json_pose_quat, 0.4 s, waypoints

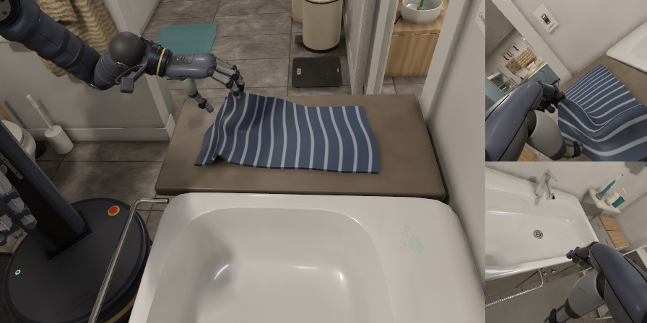R 551 103 1093, 0 0 -100, 100 0 0, 96, tips 15 -12 123, 21 106 124, 4 106 125, -13 107 122, -28 104 102. L 413 507 921, 34 32 -88, -62 -63 -47, 64, tips 15 -7 124, 21 -86 125, 4 -87 125, -13 -86 122, -28 -88 109. Camera 980 195 1434, -58 34 -74, 61 78 -12
{"right": {"position": [0.551, 0.103, 1.093], "rotation": [0.002, 0.707, 0.707, 0.001], "gripper": 0.096, "thumb": [0.015, -0.012, 0.123], "index": [0.021, 0.106, 0.124], "middle": [0.004, 0.106, 0.125], "ring": [-0.013, 0.107, 0.122], "little": [-0.028, 0.104, 0.102]}, "left": {"position": [0.413, 0.507, 0.921], "rotation": [0.220, -0.897, 0.371, -0.097], "gripper": 0.064, "thumb": [0.015, -0.007, 0.124], "index": [0.021, -0.086, 0.125], "middle": [0.004, -0.087, 0.125], "ring": [-0.013, -0.086, 0.122], "little": [-0.028, -0.088, 0.109]}}

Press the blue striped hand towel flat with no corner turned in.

{"right": {"position": [0.552, 0.102, 1.093], "rotation": [0.001, 0.707, 0.707, 0.001]}, "left": {"position": [0.398, 0.505, 0.921], "rotation": [0.162, -0.910, 0.376, -0.068], "index": [0.020, -0.088, 0.126], "middle": [0.005, -0.084, 0.125], "little": [-0.028, -0.089, 0.109]}}
